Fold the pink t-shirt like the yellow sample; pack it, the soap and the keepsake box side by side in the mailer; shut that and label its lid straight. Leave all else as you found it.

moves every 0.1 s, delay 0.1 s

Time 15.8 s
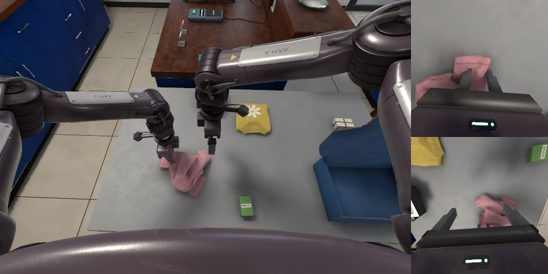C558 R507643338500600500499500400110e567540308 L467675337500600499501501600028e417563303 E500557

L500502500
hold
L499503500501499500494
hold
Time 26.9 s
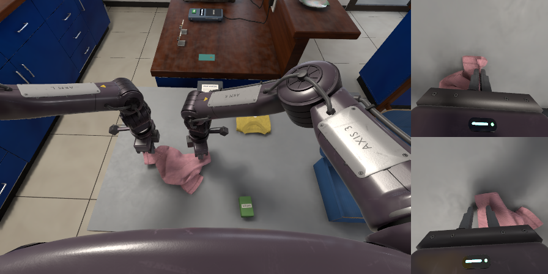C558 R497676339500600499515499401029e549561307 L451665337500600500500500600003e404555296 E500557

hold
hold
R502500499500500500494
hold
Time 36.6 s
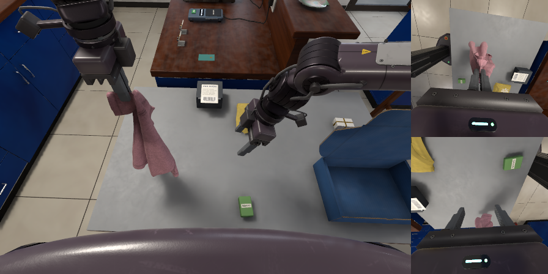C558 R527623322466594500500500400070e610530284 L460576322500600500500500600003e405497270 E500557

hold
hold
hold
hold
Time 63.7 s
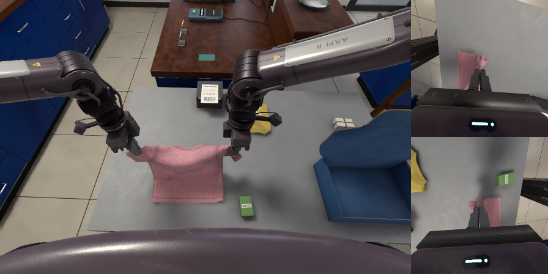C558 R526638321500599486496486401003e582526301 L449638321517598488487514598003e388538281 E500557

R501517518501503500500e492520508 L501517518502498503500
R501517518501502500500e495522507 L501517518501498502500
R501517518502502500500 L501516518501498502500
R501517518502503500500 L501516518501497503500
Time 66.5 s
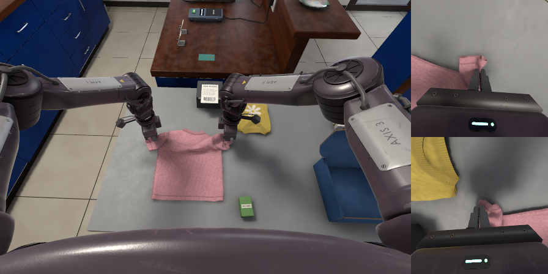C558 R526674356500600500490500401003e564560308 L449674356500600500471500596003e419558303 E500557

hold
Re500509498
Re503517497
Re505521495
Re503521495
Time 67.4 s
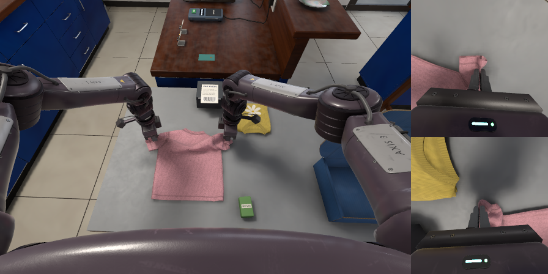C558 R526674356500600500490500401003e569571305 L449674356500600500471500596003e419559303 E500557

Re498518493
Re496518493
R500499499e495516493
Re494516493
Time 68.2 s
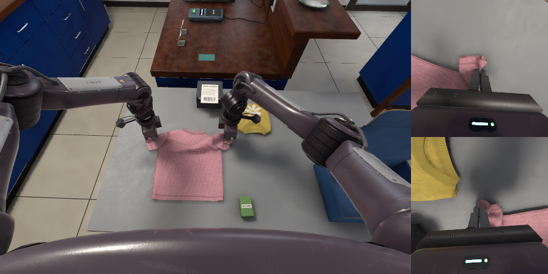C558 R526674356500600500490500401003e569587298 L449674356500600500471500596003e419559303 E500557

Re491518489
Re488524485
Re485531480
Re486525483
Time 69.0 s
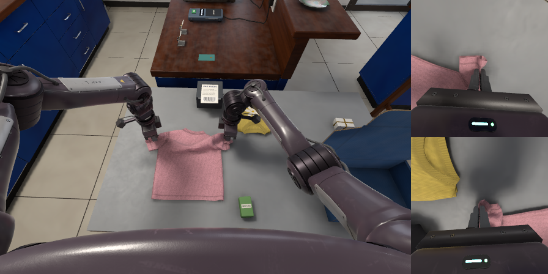C558 R526674356500600500490500401003e562600289 L449674356500600500471500596003e419559304 E500557

Re490511488
R501499499e491511488
R503498500498501500500e491501499
R505497501493501500500e491487514
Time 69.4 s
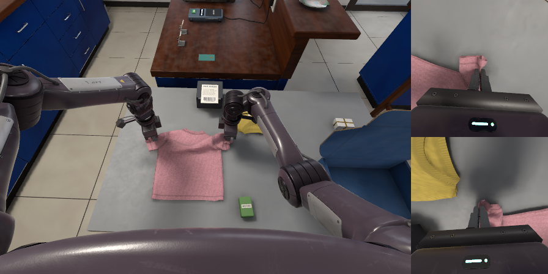C558 R526674356500600499490499401003e558606283 L449674356500600500471500596003e419559304 E500557

R505496502490500500500
R505497502489500500500
R505496502490500500500
R505495501490500500500
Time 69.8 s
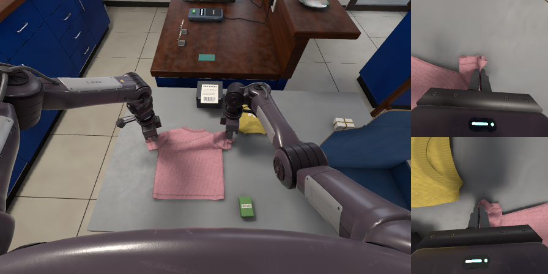C558 R528674357500599483489484402003e554598290 L449674356500600500471500596003e419559303 E500557

R504496499493500500500
hold
hold
R501498497500500500500
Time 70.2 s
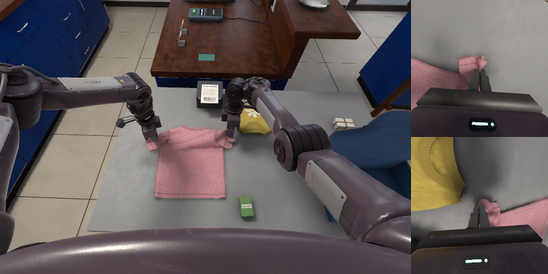C558 R529673358500597476490476404003e553590297 L449674356500600500471500596003e419559303 E500557

hold
hold
hold
R500499497500500500533
hold
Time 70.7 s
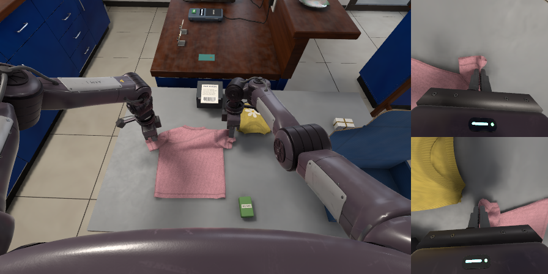C558 R529673358500597475490476404003e553590297 L449674356500600500471500596003e419559303 E500557

hold
hold
hold
hold
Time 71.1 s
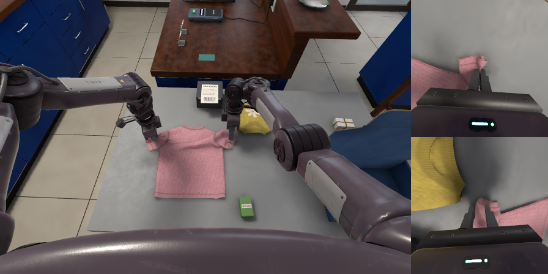C558 R529673358500597475490475404025e553590297 L449674356500600500471500596003e419559303 E500557

hold
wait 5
R501497496
hold
hold
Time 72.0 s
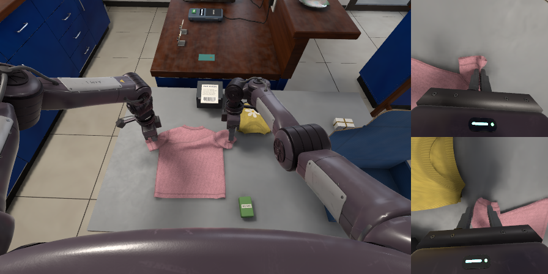C558 R529673358500597475489475404036e553590297 L449674356500600500471500596003e419559303 E500557

hold
R501491499500500500503
R501482500500500500505
R501474499501500501500
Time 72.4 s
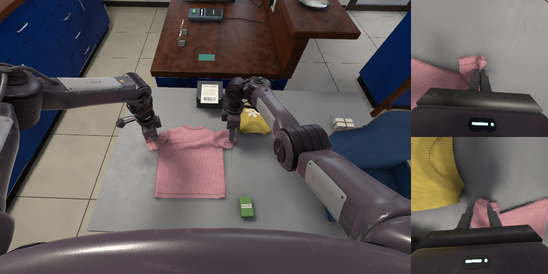C558 R530671358500597475490475404036e553589297 L449674356500600500471500596003e419559303 E500557

R500471495502499501506
R499476492503498500500e498495503
R499487492e499495503
R500495495500500500500e500496502
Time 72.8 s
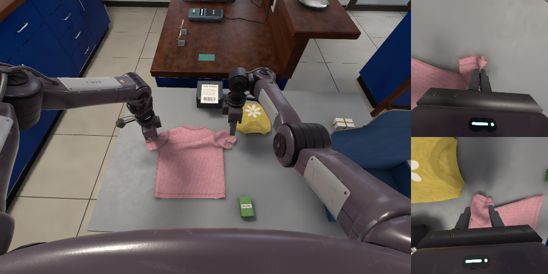C558 R529662358500598478491478403042e552588298 L449674356500600500471500596003e419559303 E500557

hold
hold
hold
L501499499500500500531
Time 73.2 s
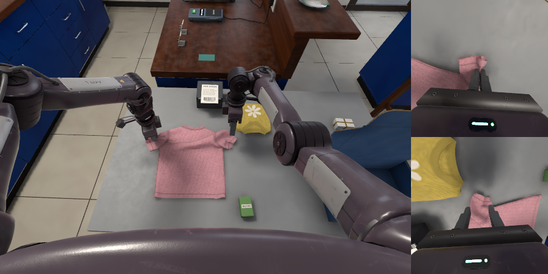C558 R529660357500598479491479403042e552587298 L449674356500600500471500596003e419559303 E500557

hold
hold
hold
hold
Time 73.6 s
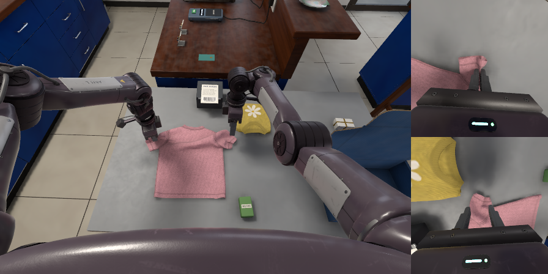C558 R529660357500598478491479403042e552587298 L449674356500600500471500596006e419559303 E500557

hold
L500499498
hold
hold
hold
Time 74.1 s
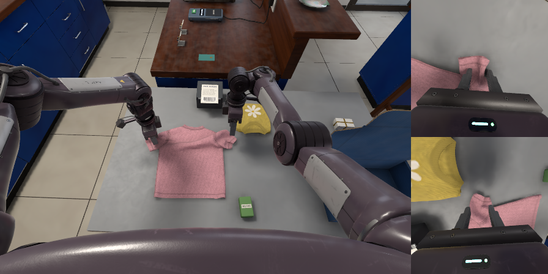C558 R529660357500598478491479403042e552587298 L449674356500600500471500596034e419559303 E500557

L500491499
L499483500
L499476501500501501500
L499472500500503500500
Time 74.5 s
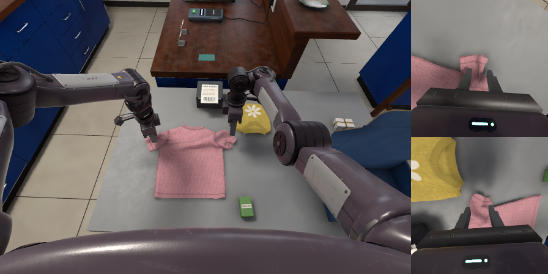C558 R529660357500598478491479403042e552587298 L448670356500600500471500596034e418557303 E500557

L499474498500508500500
L498479497500513500500e495492497
L498483496500516500500e496493498
L498485495500516500500
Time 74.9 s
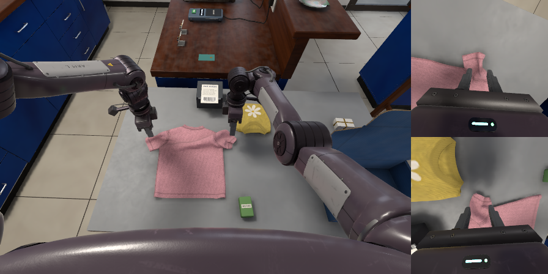C558 R529660357500598478491479403042e552587298 L447659356500600500486500599034e414550302 E500557

L499485495500517500500
L498485495500517500497
L499485495500517500500
L499485495500517501500e496495498
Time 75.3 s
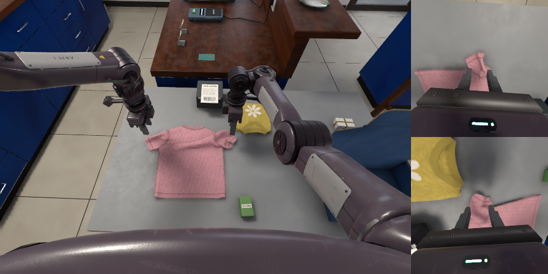C558 R529660357500598478491479403042e552587298 L446653354500600500512500599034e411545300 E500557

L499486495500517501500e496498498
L498486495500516500500e498493498
L499485495500516500500
L499485495500517500500
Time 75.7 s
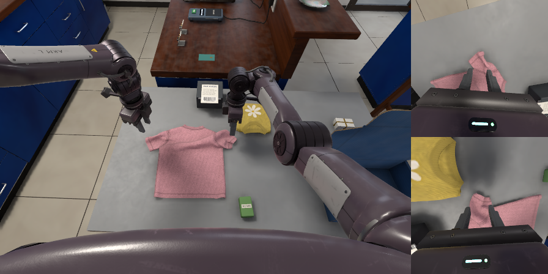C558 R529660357500598478491478403042e552587298 L446647353500600500537500593031e409542299 E500557

L499485495500517500500
L498486495500517500500
L498486496500517500500
L499485496500517500500
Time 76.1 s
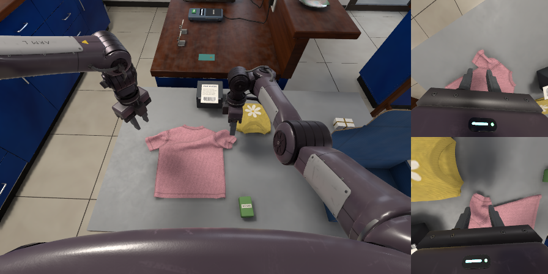C558 R529660357500598478491479403042e552587298 L445641351500600500560500580031e407537297 E500557

L499485495500517500500e498496498
L499485495500516500500e497499498
L499487495500514500500
L500489496500513500500
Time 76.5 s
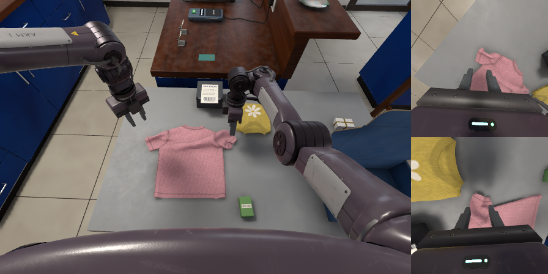C558 R529660357500598478491479403042e552587298 L444635350500600500578500563031e404534295 E500557

L500491497500510501500
L500494497500507501500
hold
L500498499
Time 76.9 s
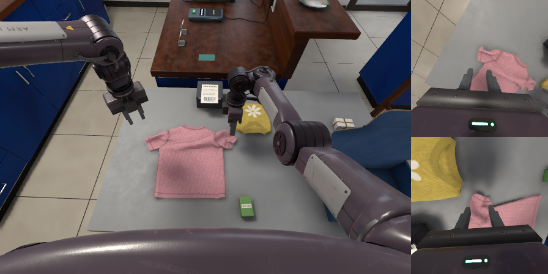C558 R529660357500598478491479403042e552587298 L444632349500600500586500551031e404531294 E500557

hold
hold
hold
R501498498501500500500
R500495501502499500500
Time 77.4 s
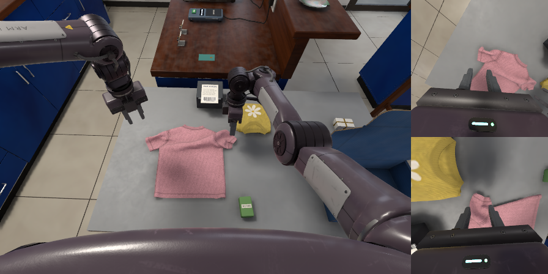C558 R529660357500598479491479403042e552587298 L444632349500600500586500551031e404531293 E500557

R499492505503498500500
R498488510505497501500e502493504 L501499498
R496485514506497501500e503491505
R495482518508496501500e502490506
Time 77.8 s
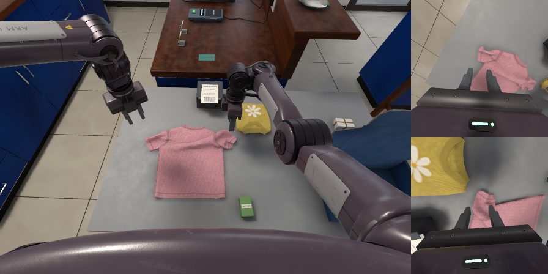C558 R528657361500599484495484401042e552587299 L444632349500600500586500551031e404531293 E500557

R493479520510494501500e502490506
R491476522511492501500e502488506
R488472524511491502500e501485507
R486470524512490502500e501485507
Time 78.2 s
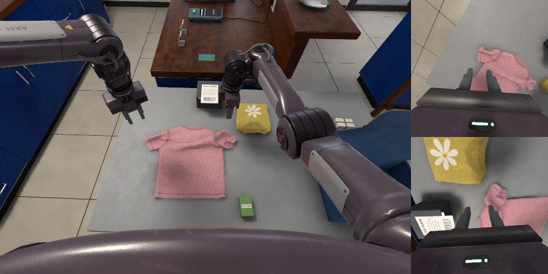C558 R524648372500600499505499400042e553582301 L444632349500600500586500551031e404531293 E500557

R484468524513488501500e502485507
R481467523513486501500e502483507
R478468519513484501500e502481507
R476469516513482500500e502482506
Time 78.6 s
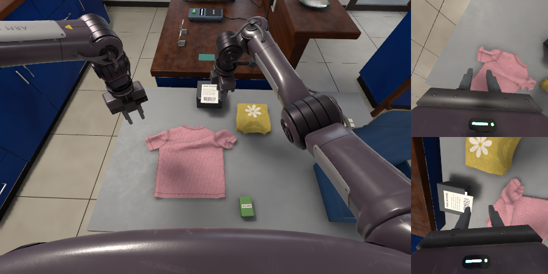C558 R516634383496598518524518405042e554576304 L444631349500600500586500551031e404531293 E500557

R475471512512481499500e501481506
R475475507510480499500e501480506
R475479502509478498500e503480505
R477484497507477497500e502481504
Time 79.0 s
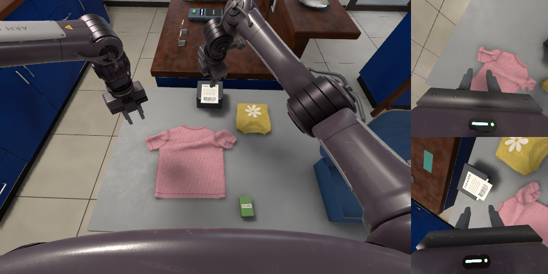C558 R504622388490594533551533421042e556568306 L444631349500600500586500551031e404531293 E500557

R481490492505478496500e501480504
R485497488503478495500e502481503
R490503485502478494500e502481503
R496507482500479494500e502480503
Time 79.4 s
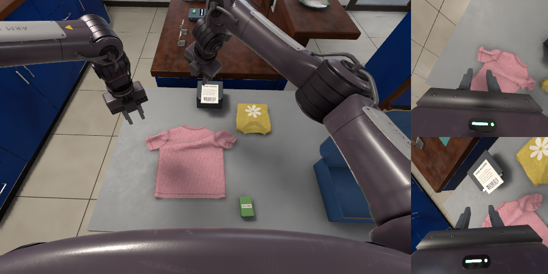C558 R496620385485593535577533446042e558561308 L444632349500600500586500551031e404531293 E500557

R502511480497480493500e502482501
R508514479495482493500e499485501
R514516479494484493500e501486500
R519516479494485493500e501485500 Le503503503
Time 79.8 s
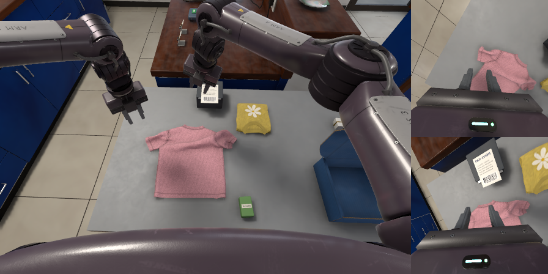C558 R496624378485595527591523467042e560553309 L444631349500600500586500551031e404531293 E500557

R522516479493487493500e501486500
R524515479492489493500e500488500
R525513481492491494500e500491500
R525511483493493495500e499491499
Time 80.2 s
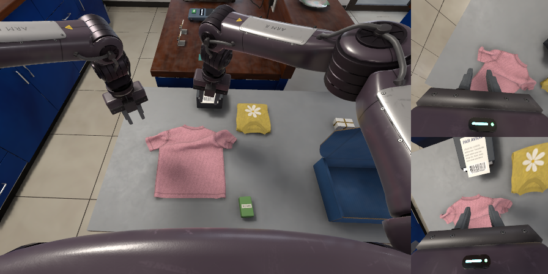C558 R506632369492599513599509486042e563546308 L444632349500600500586500551031e404532293 E500557

R524509484493495495500e498493500 Le503501502
R521507486494496496500e498496500
R517505489495497497500e497495500
R514505490496497498500e497498500
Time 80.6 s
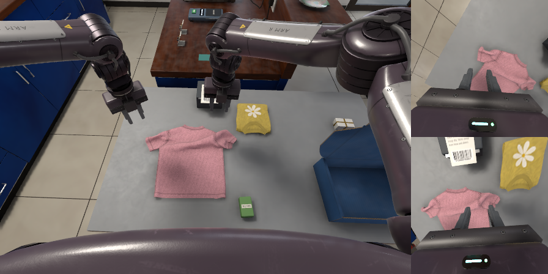C558 R515636364498600504600503493042e564542308 L444631349500600500586500551031e404531293 E500557

R508501494498498499500
R505500497499500499500 L501499499
hold
hold
